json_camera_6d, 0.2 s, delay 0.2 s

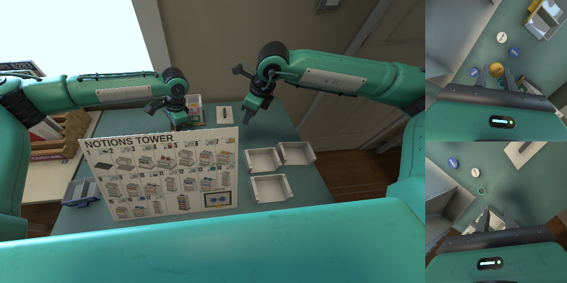R 127 -86 560, -9 52 85, 52 -70 48, 30. L -148 -37 620, -17 67 73, -55 -68 49, 32. Base. Head -6 54. Camera 589, 0 -58 -81
{"right": {"position": [0.127, -0.086, 0.560], "rotation": [-0.847, -0.489, 0.209, 0.525, -0.700, 0.485], "gripper": 0.030}, "left": {"position": [-0.148, -0.037, 0.620], "rotation": [-0.821, 0.312, -0.478, -0.545, -0.678, 0.493], "gripper": 0.032}, "base": [0.000, 0.000, 0.000], "head": [-0.105, 0.944]}

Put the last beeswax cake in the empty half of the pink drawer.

{"right": {"position": [0.183, -0.028, 0.518], "rotation": [-0.964, 0.098, -0.249, -0.225, -0.799, 0.558], "gripper": 0.030}, "left": {"position": [-0.135, -0.124, 0.618], "rotation": [-0.928, 0.128, -0.349, -0.317, -0.764, 0.562], "gripper": 0.029}, "base": [0.000, 0.000, 0.000], "head": [-0.104, 0.944]}
